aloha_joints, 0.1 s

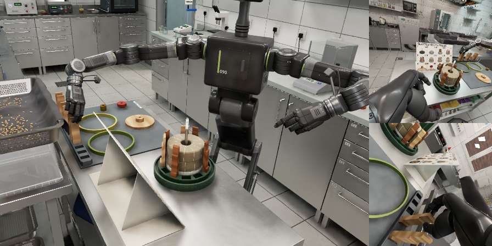R joints 72 63 -71 52 118 -59 -87, 567 -519 148, 31 -14 -94, 53 85 5, 22, tips 15 28 125, 24 65 126, 6 66 125, -10 40 66, -21 39 59. L joints 82 75 -75 86 138 -71 -8, 431 316 293, -35 -62 -70, -87 49 0, 43, tips 15 -7 124, 15 -86 125, 6 -44 74, -10 -40 66, -22 -39 59. Torso joints 373. Base. Camera 1427 405 741, -81 -38 -45, -45 89 5
[1.424, 1.310, -1.301, 1.509, 2.401, -1.245, -0.144, 0.45, 0.015, -0.007, 0.124, 0.015, -0.086, 0.125, 0.006, -0.044, 0.074, -0.010, -0.040, 0.066, -0.022, -0.039, 0.059, 1.262, 1.098, -1.246, 0.908, 2.067, -1.038, -1.527, 0.23, 0.015, 0.028, 0.125, 0.024, 0.065, 0.126, 0.006, 0.066, 0.125, -0.010, 0.040, 0.066, -0.021, 0.039, 0.059, 0.373, 0.000, 0.000, 0.000]

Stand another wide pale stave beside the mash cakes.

[1.424, 1.310, -1.301, 1.509, 2.400, -1.246, -0.144, 0.44, 0.015, -0.007, 0.124, 0.015, -0.086, 0.125, 0.006, -0.044, 0.074, -0.010, -0.040, 0.066, -0.021, -0.039, 0.059, 1.262, 1.103, -1.247, 0.921, 2.064, -1.034, -1.518, 0.23, 0.015, 0.028, 0.125, 0.024, 0.065, 0.126, 0.006, 0.066, 0.125, -0.010, 0.040, 0.066, -0.021, 0.039, 0.059, 0.373, 0.000, 0.000, 0.000]
